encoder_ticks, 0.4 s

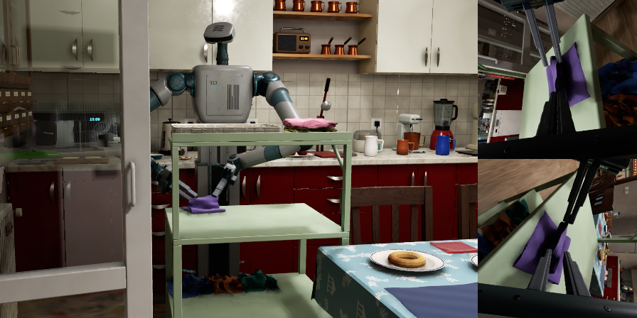R joints 10 57 -46 108 -85 23 -130, 499 -207 855, 41 75 -52, 50 29 82, 24. L joints 56 14 -123 113 -24 -75 39, 474 -106 856, 72 -51 -47, -60 -11 -80, 2. Torso joints 839. Base. Camera 2793 -466 1301, -97 20 -12, 20 98 1
2163,2700,1521,3273,1085,2311,573,24,2691,2203,645,3334,1774,1193,2489,2,839,0,0,2048

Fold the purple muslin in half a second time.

2206,2639,1586,3132,1325,2569,278,24,2698,2207,649,3342,1780,1193,2485,0,840,0,0,2048
